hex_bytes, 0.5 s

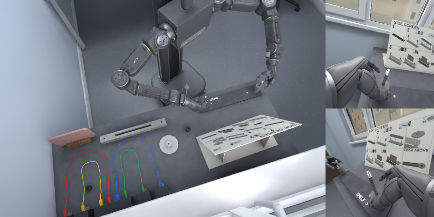R 175 1041 460, 63 61 48, 60 1 -80, 36, tips 13 6 105, 13 73 105, 5 37 62, -8 34 55, -18 33 50. L 526 1043 572, -65 61 -46, -58 0 82, 36, tips 12 -6 104, 13 -72 106, 5 -36 62, -9 -34 55, -18 -33 50. Base. Camera 1135, -6 92 38, 100 6 0

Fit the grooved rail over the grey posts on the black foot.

A3580044D70774C8B38C780080080080080080080080080080080080080080080091D9C03DD9057737278E0800800800800800800800800800800800800800800800800800800
